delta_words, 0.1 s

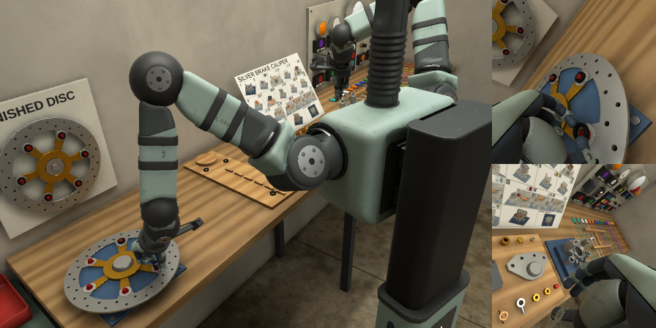R 283 439 1226, 0 100 0, 31 0 95, 23, tips 13 21 104, 20 58 105, 5 57 105, -9 34 55. L -260 617 645, 1 100 -1, 75 -1 -66, 8, tips 15 -25 90, 15 -52 91, 6 -38 53, -8 -35 48. Base. Camera 1511, -4 49 87, 100 8 0

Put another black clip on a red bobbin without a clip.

R right 0 tipaway 0 close 1t499499500i500501500m500501500r500500500 L left 1 down 6 near 1 close 8t500497499i501504498m500500500r500501501 B500500500
